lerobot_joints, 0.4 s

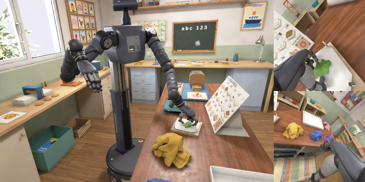R joints -22 48 54 125 67 -93 -1, 343 -504 370, 0 0 -100, 100 0 0, 96, tips 15 -12 123, 21 106 124, 4 106 125, -13 107 122, -28 104 102. L joints 40 -1 -68 49 0 -64 81, 583 5 24, -2 4 -100, -95 -31 1, 35, tips 16 -13 110, 16 -80 111, 6 -45 63, -10 -42 56, -22 -42 51. Torso joints 870. Base. Camera 1093 -894 629, -70 63 -34, 68 73 -5
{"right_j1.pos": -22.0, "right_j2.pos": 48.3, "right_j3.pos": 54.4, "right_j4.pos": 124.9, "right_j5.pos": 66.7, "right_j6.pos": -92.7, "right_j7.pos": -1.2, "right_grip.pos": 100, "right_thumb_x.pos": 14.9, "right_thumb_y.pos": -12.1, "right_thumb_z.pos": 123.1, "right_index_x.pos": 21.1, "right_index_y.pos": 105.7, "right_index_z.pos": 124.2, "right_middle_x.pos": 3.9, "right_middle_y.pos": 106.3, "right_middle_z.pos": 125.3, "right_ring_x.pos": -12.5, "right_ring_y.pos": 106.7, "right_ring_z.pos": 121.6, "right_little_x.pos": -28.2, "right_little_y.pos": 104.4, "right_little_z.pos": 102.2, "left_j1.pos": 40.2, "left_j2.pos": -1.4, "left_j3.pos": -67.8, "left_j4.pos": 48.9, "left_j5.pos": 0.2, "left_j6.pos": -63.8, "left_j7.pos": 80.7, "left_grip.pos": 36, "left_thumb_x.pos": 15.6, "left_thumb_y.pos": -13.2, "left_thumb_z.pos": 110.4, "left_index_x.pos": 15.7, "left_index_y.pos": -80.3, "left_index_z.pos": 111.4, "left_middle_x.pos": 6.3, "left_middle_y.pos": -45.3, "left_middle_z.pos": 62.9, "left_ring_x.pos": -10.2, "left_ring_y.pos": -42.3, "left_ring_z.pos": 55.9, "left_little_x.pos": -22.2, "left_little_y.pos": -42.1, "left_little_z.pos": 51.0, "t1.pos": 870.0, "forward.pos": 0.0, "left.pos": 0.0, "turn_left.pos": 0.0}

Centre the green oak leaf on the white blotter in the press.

{"right_j1.pos": -21.8, "right_j2.pos": 48.6, "right_j3.pos": 54.0, "right_j4.pos": 125.2, "right_j5.pos": 66.5, "right_j6.pos": -92.7, "right_j7.pos": -0.7, "right_grip.pos": 100, "right_thumb_x.pos": 14.9, "right_thumb_y.pos": -12.0, "right_thumb_z.pos": 123.1, "right_index_x.pos": 21.1, "right_index_y.pos": 105.6, "right_index_z.pos": 124.2, "right_middle_x.pos": 3.9, "right_middle_y.pos": 106.3, "right_middle_z.pos": 125.3, "right_ring_x.pos": -12.6, "right_ring_y.pos": 106.7, "right_ring_z.pos": 121.6, "right_little_x.pos": -28.2, "right_little_y.pos": 104.3, "right_little_z.pos": 102.2, "left_j1.pos": 41.1, "left_j2.pos": -0.9, "left_j3.pos": -69.8, "left_j4.pos": 48.8, "left_j5.pos": 2.1, "left_j6.pos": -63.5, "left_j7.pos": 81.6, "left_grip.pos": 36, "left_thumb_x.pos": 15.5, "left_thumb_y.pos": -11.2, "left_thumb_z.pos": 115.4, "left_index_x.pos": 15.6, "left_index_y.pos": -82.9, "left_index_z.pos": 117.0, "left_middle_x.pos": 6.3, "left_middle_y.pos": -43.6, "left_middle_z.pos": 70.2, "left_ring_x.pos": -10.1, "left_ring_y.pos": -40.5, "left_ring_z.pos": 61.8, "left_little_x.pos": -21.2, "left_little_y.pos": -40.1, "left_little_z.pos": 56.0, "t1.pos": 870.1, "forward.pos": 0.0, "left.pos": 0.0, "turn_left.pos": 0.0}
